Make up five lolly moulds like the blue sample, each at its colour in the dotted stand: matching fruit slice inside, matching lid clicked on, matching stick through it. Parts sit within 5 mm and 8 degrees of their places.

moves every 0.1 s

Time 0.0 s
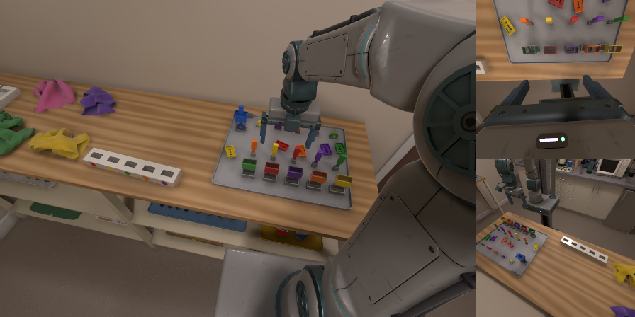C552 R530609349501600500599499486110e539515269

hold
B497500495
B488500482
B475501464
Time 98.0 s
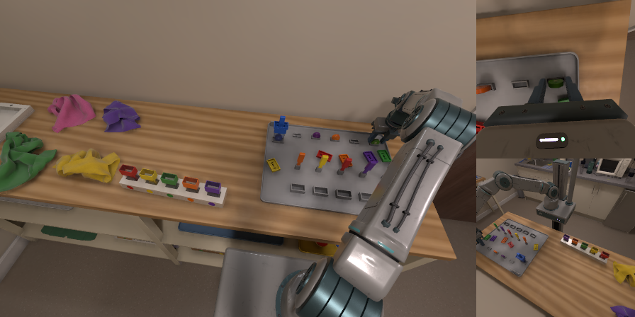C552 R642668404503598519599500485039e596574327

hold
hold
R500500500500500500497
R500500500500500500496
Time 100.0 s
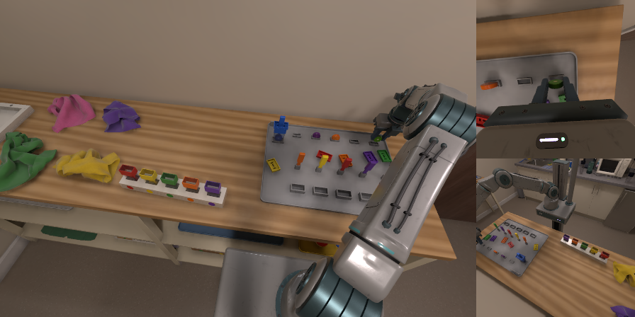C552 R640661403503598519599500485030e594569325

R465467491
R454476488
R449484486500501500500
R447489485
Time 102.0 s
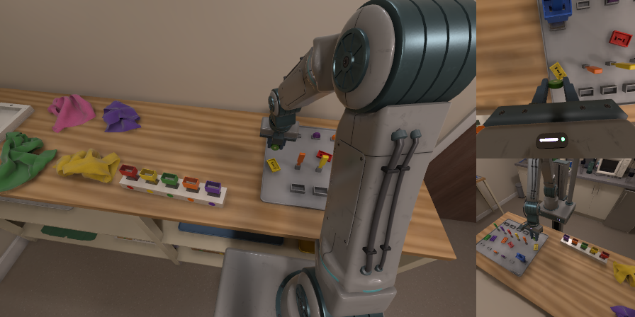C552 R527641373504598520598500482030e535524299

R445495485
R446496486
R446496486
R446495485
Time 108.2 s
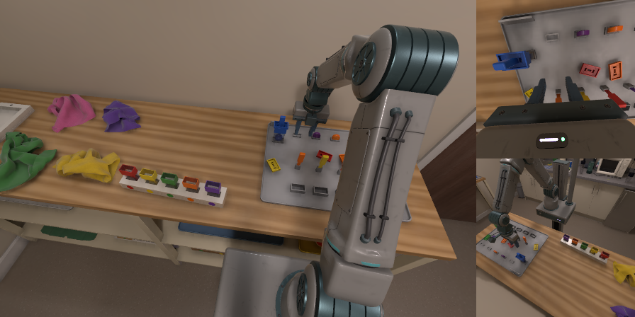C552 R562646395500600504599500483040e553538319

R551503519498500500500
R551503519498499500500
R551504519
R551505519499500500500
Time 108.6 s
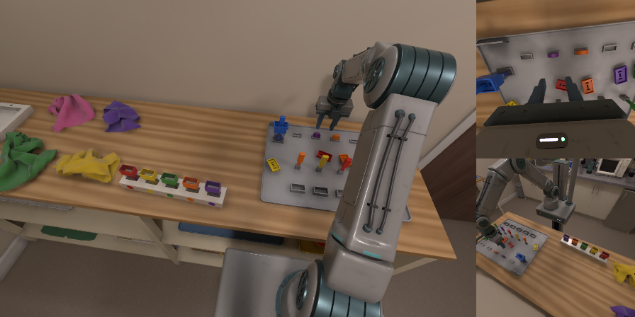C552 R584647403500600501599500484040e564547326

R550508519499500500500
R544513517
R535517513
R519520507500500499500
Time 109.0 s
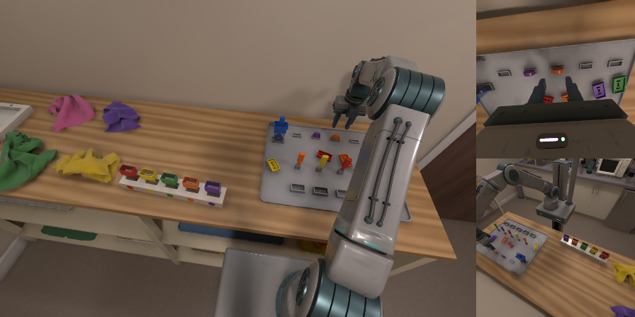C552 R601653409500600500599500484040e574561332

R506520502
R499515501
R499508500
R500503500
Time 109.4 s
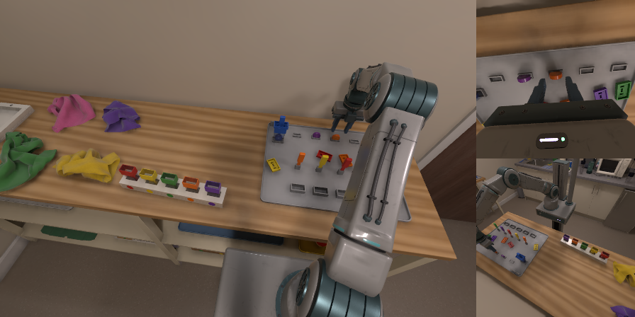C552 R602659410500600500599500484040e575565334

hold
hold
R500506499
R500513499
R500520499
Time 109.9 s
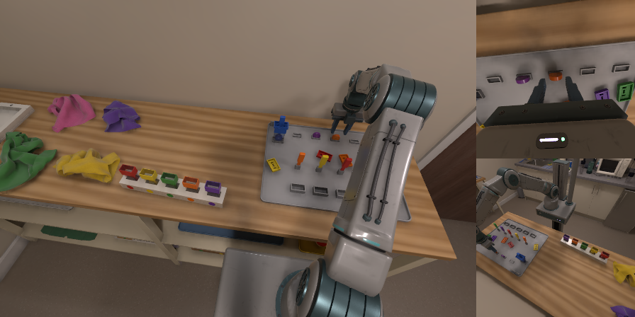C552 R602661410500600500599500484040e575566335

R500521500500499500500
R500517500
R500511500
hold
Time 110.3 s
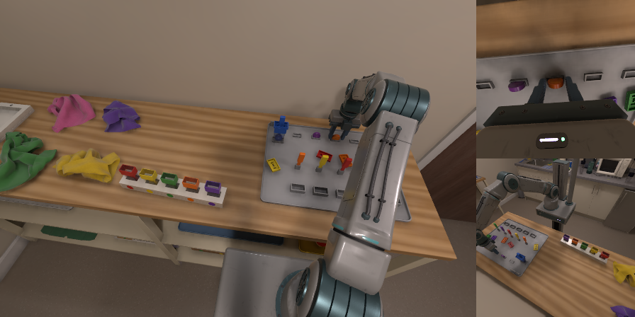C552 R602669410500600500599500485040e576570337

R500501499
R500500500500500500497
R500500500500500500496
hold
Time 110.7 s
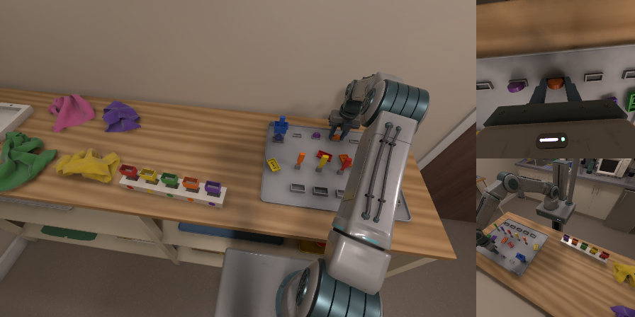C552 R602669410500600500599500485036e576570337

R500500500500500500497
hold
R500500500500500500497
hold
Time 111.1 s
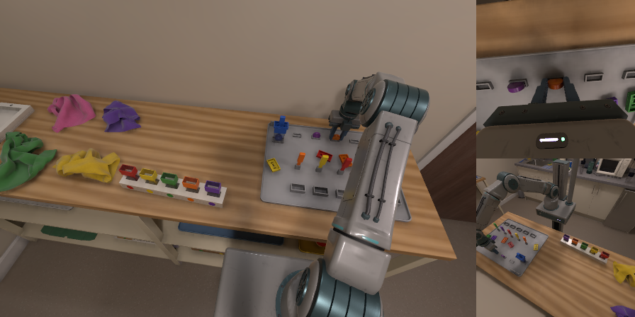C552 R602669410500600500599500485031e576570337

hold
hold
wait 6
R500497500
R500493500
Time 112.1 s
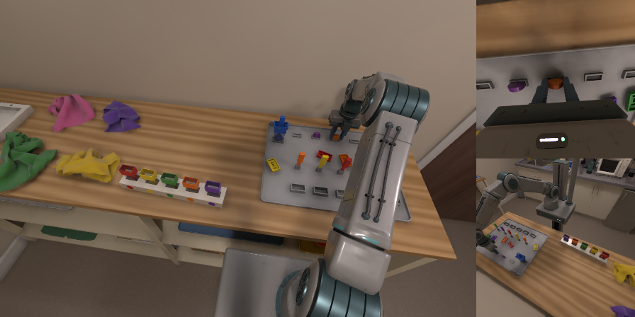C552 R602668410500600500599500485030e576570337

R500489500
R498485499
R486480493
R471478487
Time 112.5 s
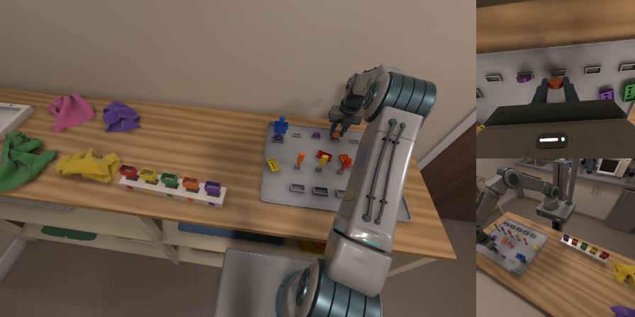C552 R598661408500600500599500485030e574564334

R459480482500501500500
R454485479
R452488478
R451489478
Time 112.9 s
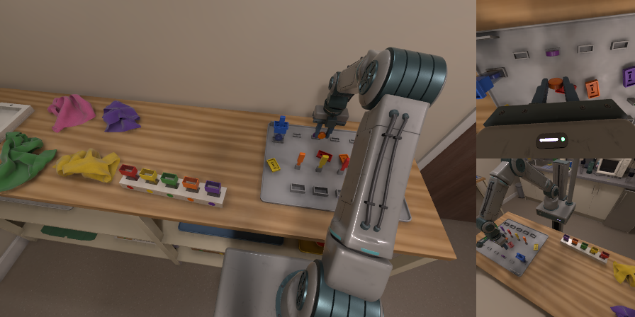C552 R578655399500600500599500485030e564550328

R451490477e480475484
R451491477499501501500e480478484
R452491478
R451491478500501500500
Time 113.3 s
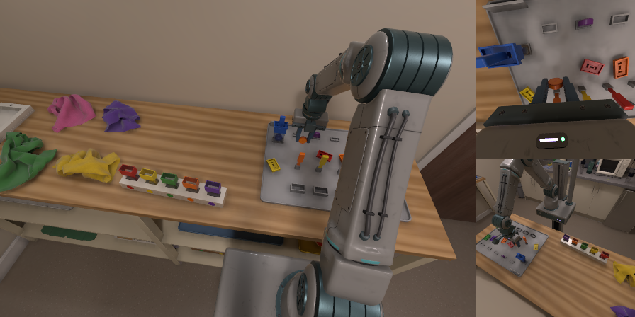C552 R557651389500600500599500484030e554540321

R451491478
R451491477
R451491478
R451491478499501501500
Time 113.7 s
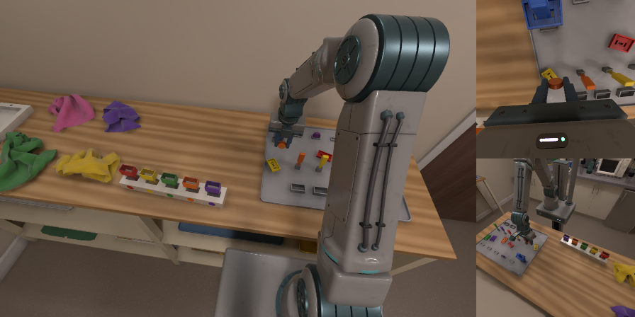C552 R535647379500600501599500483030e543532314

R451492478
R451492478
R451491478500501500500
R451491478
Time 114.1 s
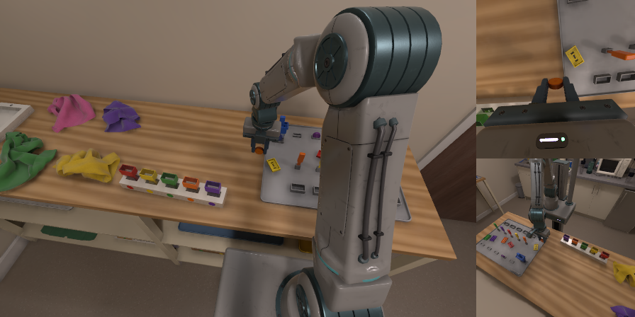C552 R514644370500600501598500481030e534528307

R451491478
R451492478
R451491478
R451492477499501500500
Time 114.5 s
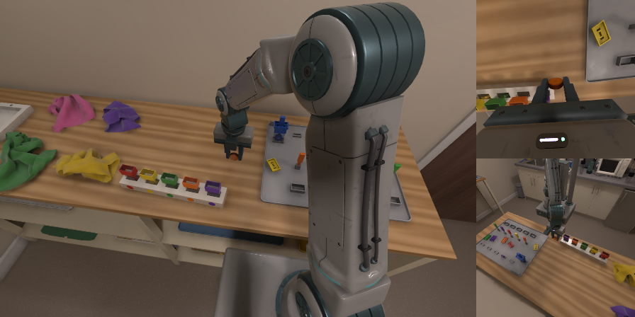C552 R493640360500600500598500481030e526526302

R450492478
R450492478
R451494478
R452497478
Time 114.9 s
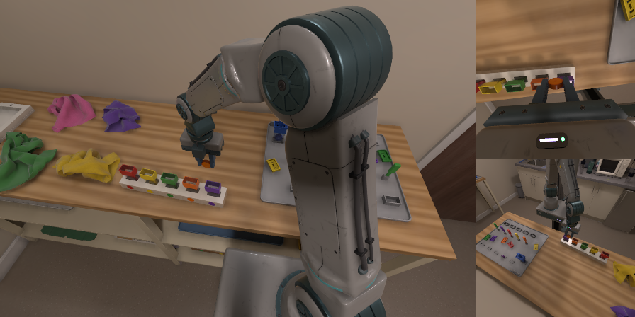C552 R471637351500600500598500480030e518526298

R457503481
R466509484500501500500
R481515491
R494517497500500501500
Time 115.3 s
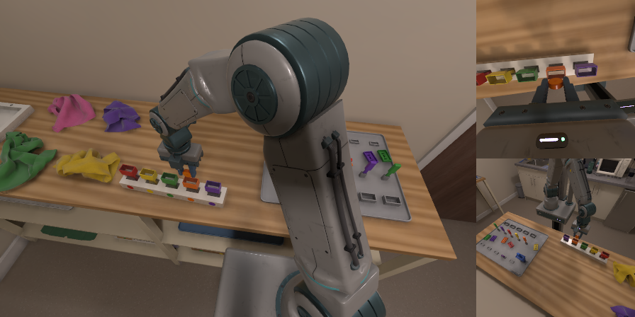C552 R459642345501600500598499479030e510529299

R501513500
R501507500
R500503500
R500501500
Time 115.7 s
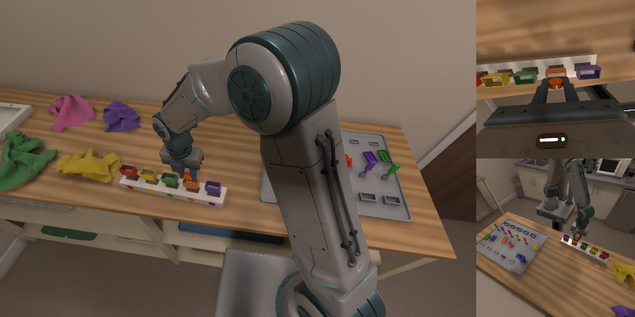C552 R459645345500600500598500479030e509530301

hold
R501500500
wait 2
R501505500
R501510500
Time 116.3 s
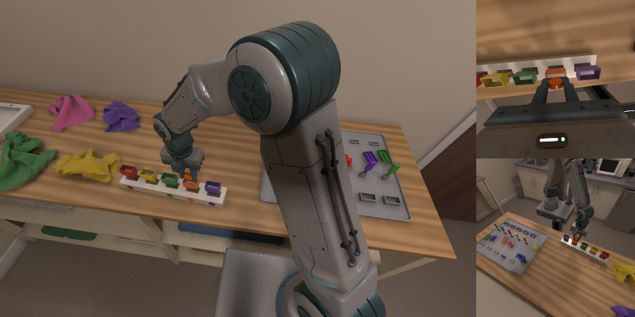C552 R459646345500600500598500480030e509530301

R501511500
R501509500
R501505500
hold
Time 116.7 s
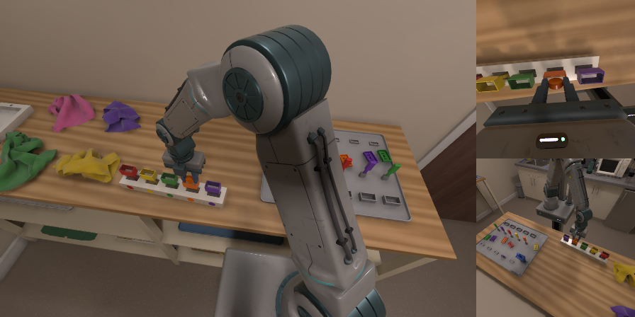C552 R460649345500600500598500480030e508532303

hold
hold
R500500500500500500510
hold
hold
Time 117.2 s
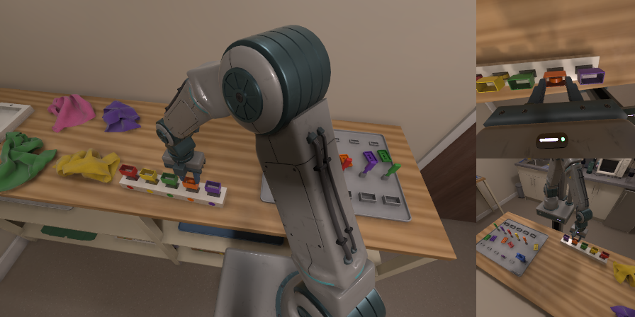C552 R460649345500600500598500480040e508532303

hold
hold
hold
R500492500
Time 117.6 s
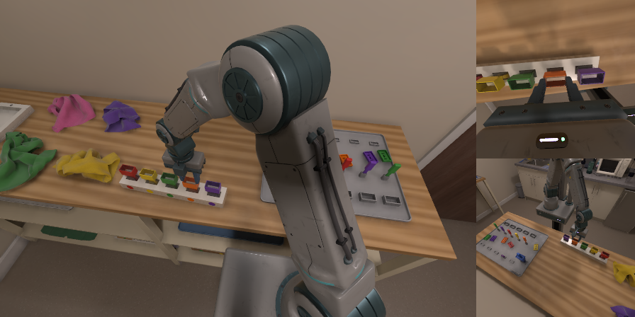C552 R460649345500600500598500480040e508532303

R503484502
R516482509
R531484518
R543490524
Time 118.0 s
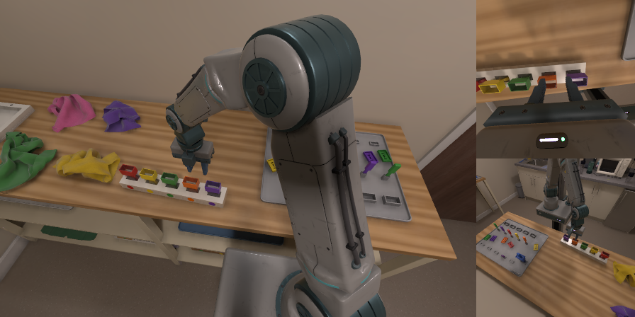C552 R469642351500600500598500479040e513529301

R548496526500499500500
R550500527
R550502527
R550503527
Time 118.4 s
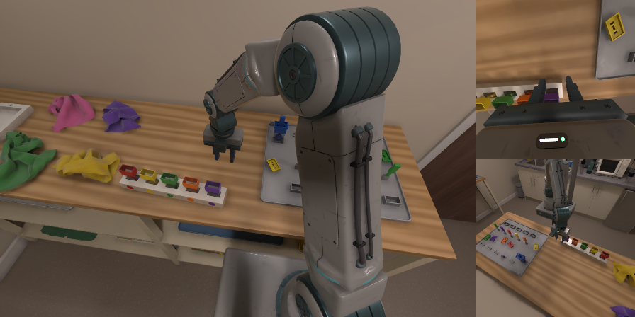C552 R490642362500600500598500480040e523528304

R549503527500499500500
R549503527
R549503527
R549503527
